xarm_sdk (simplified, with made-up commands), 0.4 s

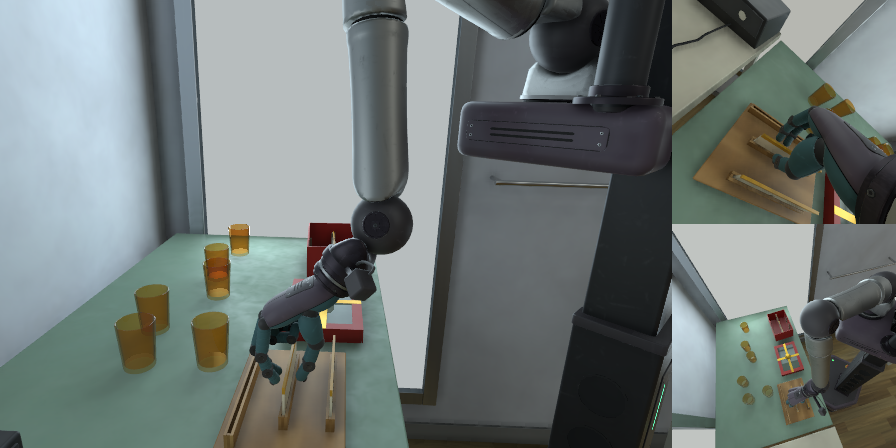R 181 453 862, 0 0 -100, 69 72 0, 19, tips 15 30 124, 23 64 125, 6 64 125, -10 40 66, -22 39 60. Base. Camera -215 745 1210, 70 -66 -28, -68 -74 3
arm.set_servo_cartesian([181.1, 453.5, 862.3, 179.7, 0.0, 136.2])
arm.set_gripper_position(171)
arm.move_thumb(15.0, 29.5, 123.8)
arm.move_index(23.5, 63.8, 125.0)
arm.move_middle(6.4, 63.8, 125.0)
arm.move_ring(-9.8, 40.0, 66.1)
arm.move_little(-21.6, 38.8, 60.0)
base.move(0.0, 0.0, 0.0)

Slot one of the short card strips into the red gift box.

arm.set_servo_cartesian([180.9, 453.5, 862.2, 179.7, 0.0, 136.1])
arm.set_gripper_position(44)
arm.move_thumb(16.0, 38.1, 123.2)
arm.move_index(21.5, 57.8, 123.0)
arm.move_middle(5.4, 57.8, 122.0)
arm.move_ring(-9.5, 40.0, 66.6)
arm.move_little(-21.4, 38.8, 60.1)
base.move(-0.1, 0.0, 0.0)
